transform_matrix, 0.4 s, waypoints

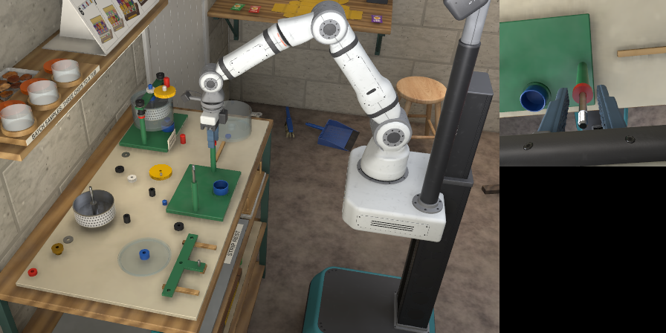R 602 96 151, 1 0 -100, -1 -100 0, 33. Base. Camera 189 1536 1166, 16 -79 -60, -98 -21 1
matrix: 1.000 -0.014 0.009 0.602 -0.014 -1.000 -0.004 0.096 0.009 0.004 -1.000 0.151; gripper: 0.033
base: 0.000 0.000 0.000

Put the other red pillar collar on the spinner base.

matrix: 1.000 -0.014 0.010 0.601 -0.014 -1.000 -0.004 0.097 0.010 0.004 -1.000 0.168
